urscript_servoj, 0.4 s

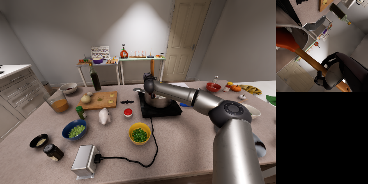R joints 117 34 65 85 -152 -54 8, 709 -170 1180, 67 -72 -18, 73 68 -1, 7, tips 13 25 91, 15 52 91, 5 38 53, -8 37 47. Torso joints 776. Base. Head -6 35. Camera 139 -10 1466, 81 -8 -58, -10 -99 0
servoj([2.0394, 0.6014, 1.1295, 1.4875, -2.6524, -0.9341, 0.1433])
rq_move(233)
set_thumb([0.013, 0.025, 0.091])
set_index([0.015, 0.052, 0.091])
set_middle([0.005, 0.038, 0.053])
set_ring([-0.008, 0.037, 0.047])
set_torso([0.776])
set_base([0.000, 0.000, 0.0000])
set_head([-0.1001, 0.6174])

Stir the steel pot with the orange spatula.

servoj([2.0197, 0.5719, 1.1277, 1.4026, -2.6428, -0.8831, 0.1267])
rq_move(255)
set_thumb([0.017, 0.047, 0.077])
set_index([0.020, 0.029, 0.073])
set_base([0.000, 0.000, 0.0001])
